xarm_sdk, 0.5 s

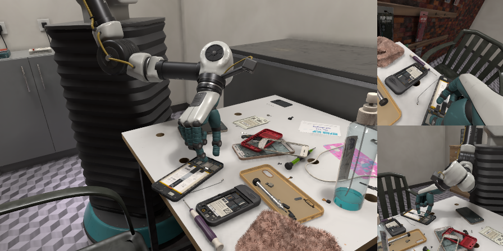R 449 -415 45, 23 -17 -96, -45 -89 5, 13, tips 15 27 125, 16 65 126, 6 44 74, -10 40 66, -21 39 60. Camera 578 -917 353, -30 86 -42, 95 30 -5
arm.set_servo_cartesian([449.3, -415.2, 45.3, 177.3, -16.3, -26.2])
arm.set_gripper_position(111)
arm.move_thumb(15.1, 26.9, 124.6)
arm.move_index(15.5, 65.3, 125.6)
arm.move_middle(6.2, 43.6, 74.0)
arm.move_ring(-9.8, 39.8, 66.2)
arm.move_little(-21.5, 39.3, 59.6)

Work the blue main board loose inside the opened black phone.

arm.set_servo_cartesian([453.6, -411.3, 42.8, 177.6, -25.5, -27.1])
arm.set_gripper_position(0)
arm.move_thumb(16.4, 43.9, 119.9)
arm.move_index(17.6, 48.3, 120.7)
arm.move_middle(6.2, 43.6, 71.8)
arm.move_ring(-9.8, 40.4, 64.4)
arm.move_little(-20.9, 39.4, 58.4)
